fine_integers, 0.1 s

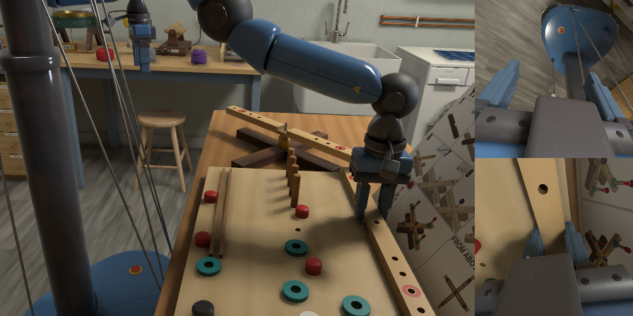R 441 -552 42, 0 0 -100, 91 -42 0, 31. L 165 205 176, 0 0 -100, 0 -100 0, 94. Base. Camera -48 -1035 438, 36 83 -42, 92 -39 3
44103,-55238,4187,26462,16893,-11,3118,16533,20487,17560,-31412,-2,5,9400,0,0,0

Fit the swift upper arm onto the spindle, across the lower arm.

44106,-55239,4394,26445,16885,-17,45,16529,20514,17553,-31414,-1,2,9400,1,13,2
